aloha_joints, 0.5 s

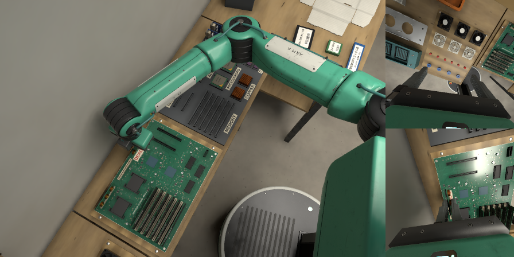R joints 74 30 -78 88 -105 93 -20, 639 -131 83, 1 0 -100, -97 22 -1, 10. L joints 92 65 -83 115 95 -98 51, 510 333 224, 0 0 -100, 0 -100 0, 110. Torso joints 636. Base. Camera 399 98 981, 10 -33 -94, -96 -27 0
[1.603, 1.130, -1.442, 2.009, 1.649, -1.707, 0.885, 1.00, 1.288, 0.518, -1.363, 1.543, -1.827, 1.619, -0.354, 0.09, 0.636, 0.000, 0.000, 0.000]

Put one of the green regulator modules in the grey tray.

[1.602, 1.130, -1.442, 2.008, 1.649, -1.707, 0.884, 1.00, 1.242, 0.817, -1.336, 1.762, -1.795, 1.600, -0.431, 0.00, 0.636, 0.000, 0.000, 0.001]
